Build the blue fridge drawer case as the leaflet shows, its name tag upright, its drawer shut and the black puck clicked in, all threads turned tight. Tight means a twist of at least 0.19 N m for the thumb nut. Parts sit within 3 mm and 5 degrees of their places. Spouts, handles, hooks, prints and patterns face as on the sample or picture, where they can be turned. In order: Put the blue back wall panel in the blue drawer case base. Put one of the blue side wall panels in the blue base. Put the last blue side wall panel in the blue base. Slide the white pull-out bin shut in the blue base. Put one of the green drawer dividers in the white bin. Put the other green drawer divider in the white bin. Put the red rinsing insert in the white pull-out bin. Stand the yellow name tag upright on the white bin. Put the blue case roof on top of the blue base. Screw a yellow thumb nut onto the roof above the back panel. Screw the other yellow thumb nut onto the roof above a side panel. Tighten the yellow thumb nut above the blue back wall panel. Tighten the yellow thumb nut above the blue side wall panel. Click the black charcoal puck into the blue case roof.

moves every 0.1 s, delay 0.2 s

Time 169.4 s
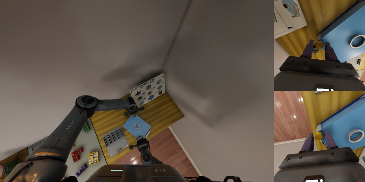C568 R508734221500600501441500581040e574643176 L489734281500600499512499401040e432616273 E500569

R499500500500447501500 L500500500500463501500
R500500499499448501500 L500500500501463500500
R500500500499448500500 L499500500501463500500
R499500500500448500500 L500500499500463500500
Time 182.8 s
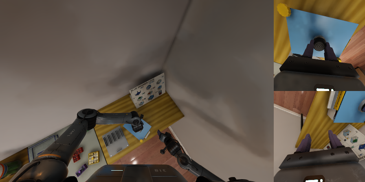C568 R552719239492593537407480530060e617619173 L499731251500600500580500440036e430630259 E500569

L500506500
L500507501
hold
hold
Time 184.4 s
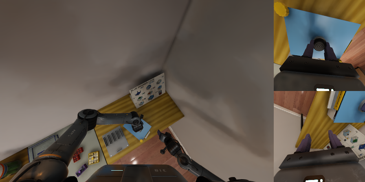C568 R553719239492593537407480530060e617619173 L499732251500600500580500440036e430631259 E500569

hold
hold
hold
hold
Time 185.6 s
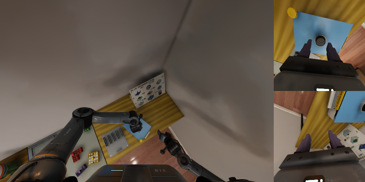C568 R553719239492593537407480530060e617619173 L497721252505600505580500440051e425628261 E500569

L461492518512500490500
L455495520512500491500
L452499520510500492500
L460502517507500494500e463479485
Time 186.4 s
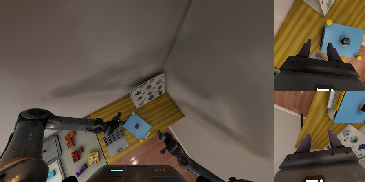C569 R558719237492593537407480531060e622619171 L472715265526591532579498439054e388608255 E500569

hold
hold
hold
hold
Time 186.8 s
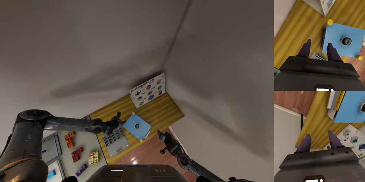C568 R552719239492593537407480530060e617619173 L465715266526591532580498440054e381607254 E500569

hold
hold
hold
hold
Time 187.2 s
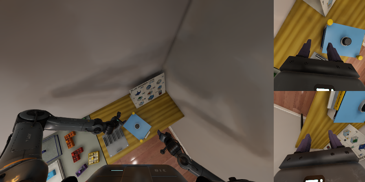C568 R552719239492593537407480530060e617619173 L465715266526591533580498440054e381607254 E500569

hold
hold
hold
hold
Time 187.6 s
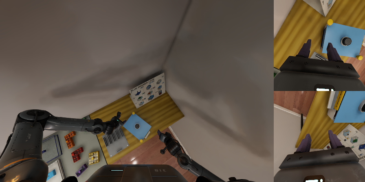C568 R552719239492593537407480530060e617619173 L465715266526591533580498440054e381607254 E500569

done
